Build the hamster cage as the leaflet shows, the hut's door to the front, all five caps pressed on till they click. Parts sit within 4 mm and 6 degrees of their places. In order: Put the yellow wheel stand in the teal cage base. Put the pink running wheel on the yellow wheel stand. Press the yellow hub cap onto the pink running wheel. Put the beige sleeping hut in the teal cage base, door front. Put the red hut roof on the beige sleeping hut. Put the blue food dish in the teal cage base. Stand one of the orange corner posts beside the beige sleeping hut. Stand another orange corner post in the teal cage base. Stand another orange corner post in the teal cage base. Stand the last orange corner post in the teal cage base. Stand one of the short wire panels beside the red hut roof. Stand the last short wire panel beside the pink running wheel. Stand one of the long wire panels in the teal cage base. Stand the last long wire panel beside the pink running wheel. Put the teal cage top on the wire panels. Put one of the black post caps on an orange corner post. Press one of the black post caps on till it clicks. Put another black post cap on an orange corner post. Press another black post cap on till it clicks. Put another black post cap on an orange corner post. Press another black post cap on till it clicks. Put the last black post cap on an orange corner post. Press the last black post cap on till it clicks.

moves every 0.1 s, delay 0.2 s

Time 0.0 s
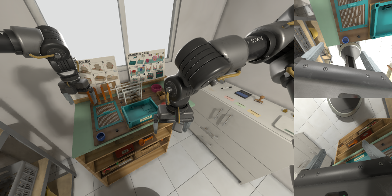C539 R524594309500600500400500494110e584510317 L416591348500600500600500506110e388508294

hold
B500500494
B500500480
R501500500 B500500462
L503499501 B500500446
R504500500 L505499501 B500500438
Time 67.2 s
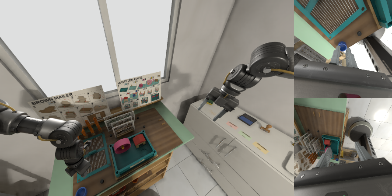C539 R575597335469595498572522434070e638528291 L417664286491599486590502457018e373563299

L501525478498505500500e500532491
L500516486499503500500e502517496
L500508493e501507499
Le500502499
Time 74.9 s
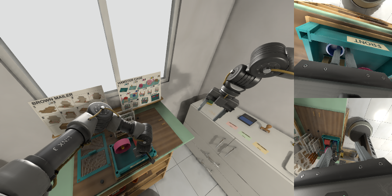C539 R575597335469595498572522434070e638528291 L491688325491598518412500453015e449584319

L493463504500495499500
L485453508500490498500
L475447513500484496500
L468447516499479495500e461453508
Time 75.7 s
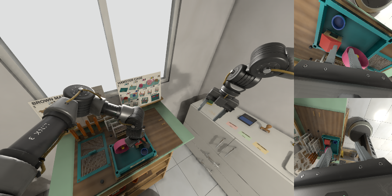C539 R575597335469595498572522434070e638528291 L479661331492598516428506431034e433562323

L454463524498475496500e452468489
L449472526498475496500e457473487
L446482528498474496500e459482486
L445490529498475496500e459491485
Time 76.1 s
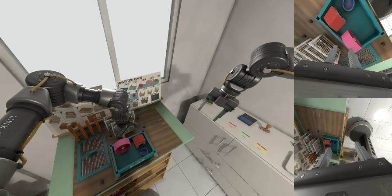C539 R575597335469595498572522434070e638528291 L464644339494599512455508411034e414548321

L444496530498476497500
L443500530498476497500
L443503530498476497500
L443505530498476497500
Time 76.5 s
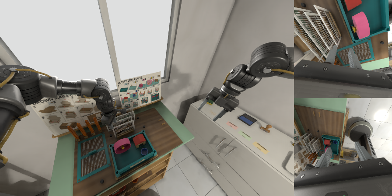C539 R575597335469595498572522434070e638528291 L443639350496600507487507401034e399543315

L443507530498476498500
L444509529498476498500
L450509526498479499500
L457508523499481499500
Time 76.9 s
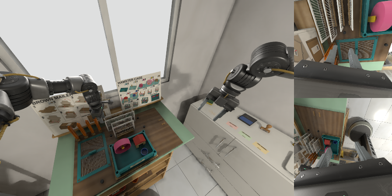C539 R575597335469595498572522434070e638528291 L421640361499600503519503402034e391547312

L470506516499487500500
L480504510500491500500
L491502505
hold
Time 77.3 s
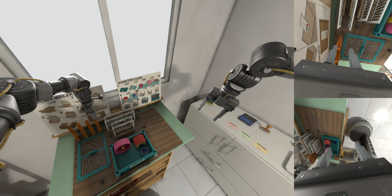C539 R575597335469595498572522434070e638528290 L404643370500600500543500410034e393552313

hold
hold
L500507500
L500515500499499500500
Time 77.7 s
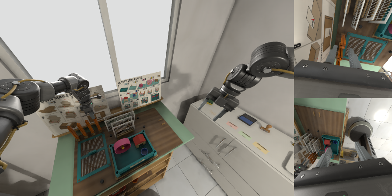C539 R575597335469595498572522434070e638528291 L401644371500600501546500411034e393553313

L500526499
L500532500500499500500
L500533500
L500528500
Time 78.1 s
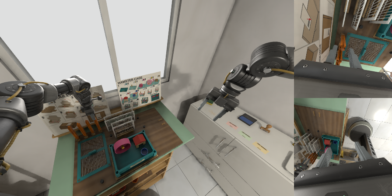C539 R575597335469595498572522434070e638528291 L401649371500600500547500412034e395557314

L500520499
L500513499
L500507500
hold
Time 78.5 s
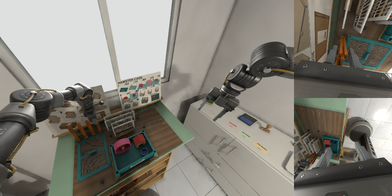C539 R575597335469595498572522434070e638528291 L401660371500600500547500412034e397565315

hold
L500500500500500500466
hold
hold
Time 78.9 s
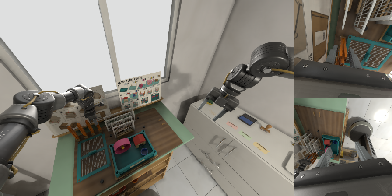C539 R575597335469595498572522434070e638528291 L401662371500600500547500412034e397566315

hold
hold
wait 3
L500490499
L500479500
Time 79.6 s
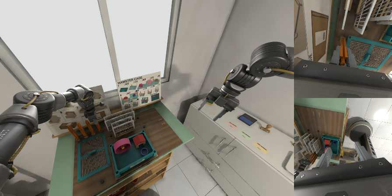C539 R575597335469595498572522434070e638528291 L401662371500600500547500412018e398566315

L500461500500502500500
L501449500500505500500
L502440499501512500500
L506438499501518500500e492454493
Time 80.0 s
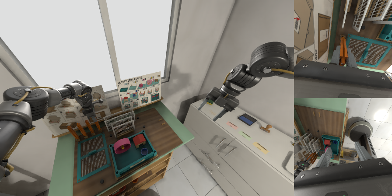C539 R575597335469595498572522434070e638528290 L402652371500600500546500411018e395561314

L514440498501523500500e498455494
L523445497501525500500e503458495
L536455496501527500500
L546463495502527500500
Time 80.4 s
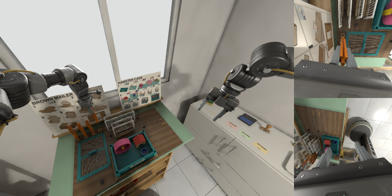C539 R575597335469595498572522434070e638528291 L405629371500600502523502403018e392544312

L555476494502526500500
L559485493502524500500
L562494493502522500500
L563500493502522500500e530493510
